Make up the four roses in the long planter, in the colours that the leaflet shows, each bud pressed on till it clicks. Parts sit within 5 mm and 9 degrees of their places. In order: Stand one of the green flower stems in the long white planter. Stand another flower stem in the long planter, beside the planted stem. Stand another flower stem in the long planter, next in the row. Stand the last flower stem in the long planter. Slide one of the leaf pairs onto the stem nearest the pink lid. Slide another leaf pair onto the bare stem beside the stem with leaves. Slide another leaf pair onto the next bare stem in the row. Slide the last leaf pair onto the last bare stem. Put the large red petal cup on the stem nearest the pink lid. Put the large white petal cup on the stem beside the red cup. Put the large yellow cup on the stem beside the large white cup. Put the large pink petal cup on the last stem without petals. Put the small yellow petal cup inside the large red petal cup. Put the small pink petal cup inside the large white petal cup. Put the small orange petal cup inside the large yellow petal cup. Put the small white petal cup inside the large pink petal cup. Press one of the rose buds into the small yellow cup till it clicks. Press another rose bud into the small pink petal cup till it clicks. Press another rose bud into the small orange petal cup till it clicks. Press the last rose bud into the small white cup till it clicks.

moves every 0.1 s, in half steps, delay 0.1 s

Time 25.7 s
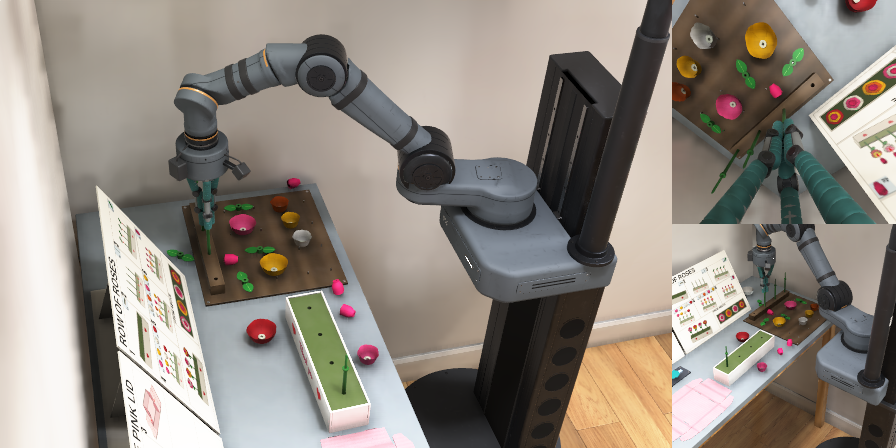C540 R438805620500600500527500404002e493715620

R522448474
R542454448
R560468421
R573480409
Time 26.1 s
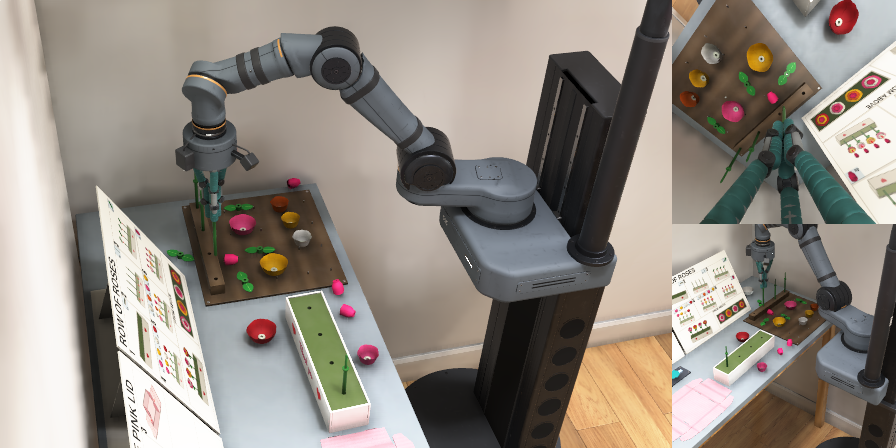C540 R445797610500600500527500404002e502707615

R578486406
R578486406
R576486406
R576486406
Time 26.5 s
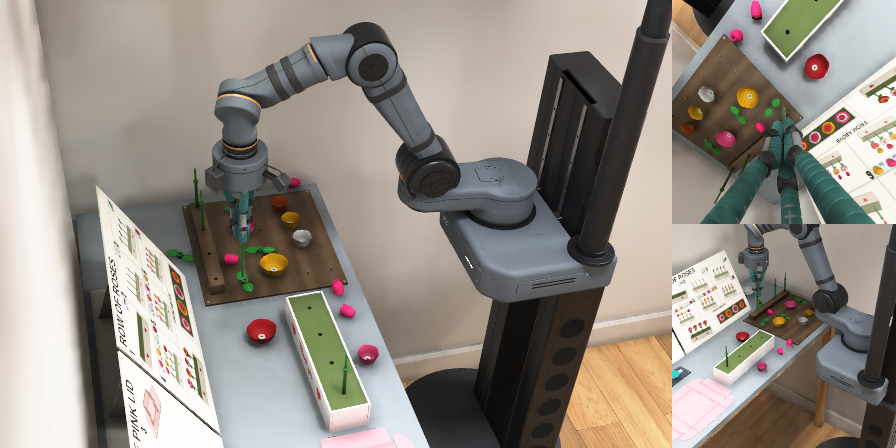C540 R462794590500600500527500404002e515700605

R576486406500500500500
R576486406
R578486406
R576486406
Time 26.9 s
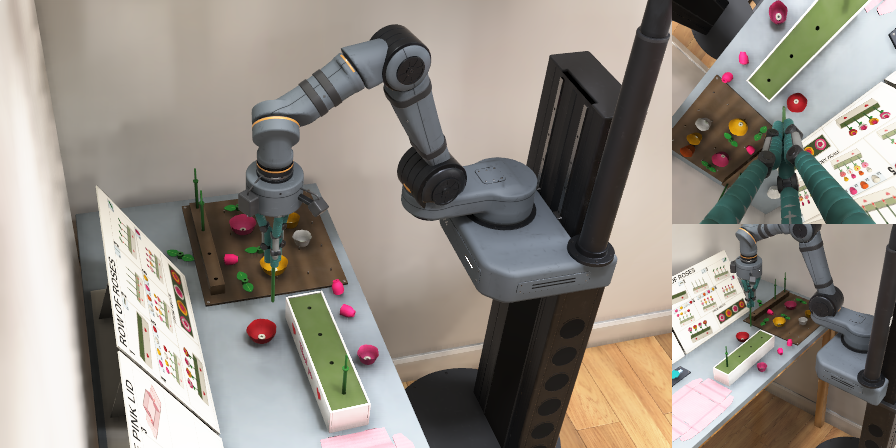C540 R481790567499600501527501404002e527696596

R576486406
R575486408
R570488415
R559490427
